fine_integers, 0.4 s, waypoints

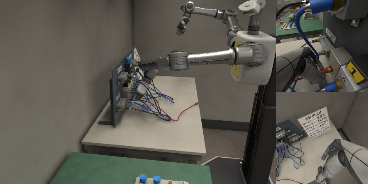R 463 -497 465, -13 74 -66, 60 -47 -64, 12, tips 16 31 122, 18 71 124, 7 47 80, -11 43 71. L 764 80 101, 50 -14 -85, 1 -99 17, 0, tips 18 -38 121, 19 -60 123, 7 -49 68, -11 -46 60. Base. Camera 471 1555 759, 16 -91 -37, -99 -17 0
46278,-49692,46500,-21606,-8017,-1867,1210,1642,3073,12218,1773,7114,12353,682,4691,8041,-1089,4349,7143,76431,8025,10055,28807,765,7700,46,1771,-3790,12085,1947,-6028,12263,696,-4886,6771,-1075,-4642,5972,0,0,0

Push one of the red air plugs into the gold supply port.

46496,-49679,46418,-21603,-8007,-1850,1207,1633,3022,12219,1762,7147,12363,678,4701,8060,-1086,4345,7110,76579,8006,10038,28747,691,7622,257,1669,-3335,12148,1828,-6793,12272,697,-4766,7644,-1074,-4518,6848,-4,0,0
